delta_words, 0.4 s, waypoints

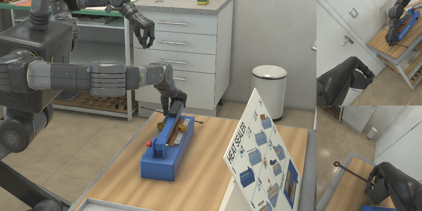R 37 713 1603, -1 100 0, 49 0 87, 0, tips 18 38 107, 19 55 108, 6 44 67, -10 41 59, -22 40 54. L -58 539 1917, 14 99 -10, -81 17 56, 0, tips 13 -42 123, 23 -47 125, 6 -53 125, -10 -42 60, -22 -41 55. Base. Camera 753, 0 39 92, 100 1 0

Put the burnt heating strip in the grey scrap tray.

R up 69 near 1 tipaway 0t500503498i500497498m500500500r500500500l500500500 L right 0t502496499i501498500m500501499r500500499l501500500 B500500500
